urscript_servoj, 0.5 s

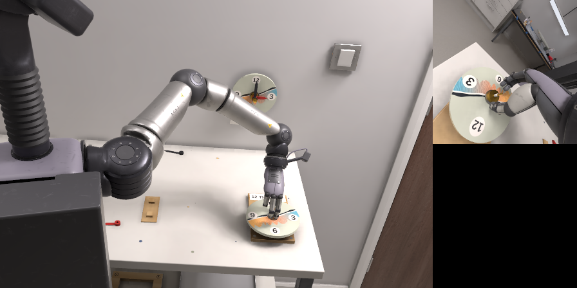R joints 109 30 -62 82 26 -71 120, 179 -551 73, 0 0 -100, -92 39 0, 38, tips 13 13 104, 19 65 105, 5 62 105, -8 34 53. Torso joints 783. Base. Camera -613 -147 830, 81 -23 -54, -24 -97 6
servoj([1.9057, 0.5271, -1.0805, 1.4242, 0.4503, -1.2413, 2.1016])
rq_move(135)
set_thumb([0.013, 0.013, 0.104])
set_index([0.019, 0.065, 0.105])
set_middle([0.005, 0.062, 0.105])
set_ring([-0.008, 0.034, 0.053])
set_torso([0.783])
set_base([0.000, 0.000, 0.0000])

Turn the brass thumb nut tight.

servoj([1.8853, 0.5366, -1.0589, 1.4130, 0.4565, -1.2308, 2.1105])
rq_move(134)
set_thumb([0.012, 0.014, 0.104])
set_middle([0.005, 0.065, 0.105])
set_ring([-0.008, 0.034, 0.055])
set_base([0.000, 0.000, 0.0002])
